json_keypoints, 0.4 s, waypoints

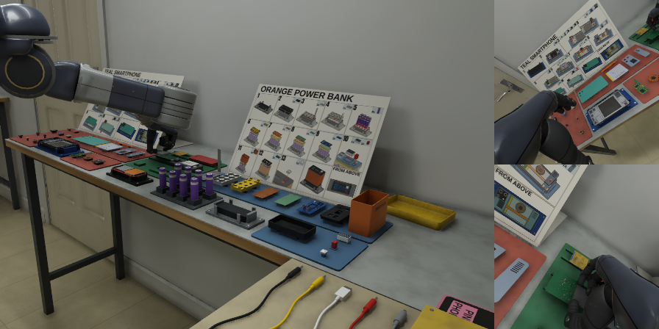R 539 -29 31, 0 8 -100, 100 0 0, 14, tips 17 26 107, 17 66 108, 6 44 66, -10 40 58, -22 41 53. L 268 393 236, 0 0 -100, -100 0 0, 96, tips 15 12 123, 21 -106 124, 4 -106 125, -13 -107 122, -28 -104 102. Base. Camera -256 -1059 385, 74 61 -29, 64 -76 3
{"right": {"points": [539.6, -38.4, 151.0, 522.2, -28.8, 31.4, 556.3, -29.0, 31.3], "thumb": [17.1, 26.0, 106.9], "index": [17.2, 66.4, 108.2], "middle": [6.3, 43.9, 65.6], "ring": [-9.7, 40.3, 58.3], "little": [-21.5, 40.5, 53.0]}, "left": {"points": [268.2, 393.3, 355.9, 209.9, 393.0, 236.1, 325.9, 393.0, 235.8], "thumb": [15.0, 12.0, 123.1], "index": [21.1, -105.7, 124.2], "middle": [4.0, -106.2, 125.3], "ring": [-12.5, -106.9, 121.5], "little": [-28.2, -104.4, 102.2]}, "base": [0.0, 0.0, 0.000]}

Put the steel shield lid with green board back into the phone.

{"right": {"points": [465.9, -66.6, 160.8, 455.3, -57.0, 41.3, 475.3, -57.1, 41.2], "thumb": [17.2, 32.8, 104.4], "index": [18.4, 59.5, 105.5], "middle": [6.3, 44.4, 63.0], "ring": [-9.8, 40.9, 57.0], "little": [-21.4, 41.3, 51.3]}, "left": {"points": [267.9, 393.1, 355.9, 209.7, 392.9, 236.0, 325.7, 392.9, 235.9]}, "base": [0.0, -0.2, 0.000]}
